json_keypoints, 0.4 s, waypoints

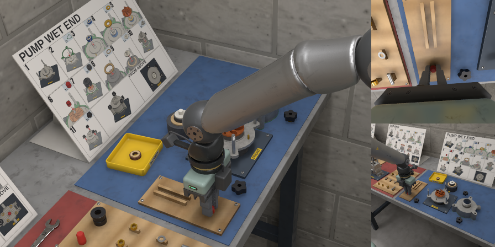R 457 -42 886, 0 0 -100, -1 -100 0, 15. Camera 71 607 1714, 43 -65 -62, -87 -49 -8
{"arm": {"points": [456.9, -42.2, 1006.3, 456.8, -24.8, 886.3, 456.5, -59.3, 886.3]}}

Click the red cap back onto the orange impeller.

{"arm": {"points": [457.2, -45.4, 1030.8, 457.2, -35.3, 910.8, 457.0, -55.3, 910.8]}}
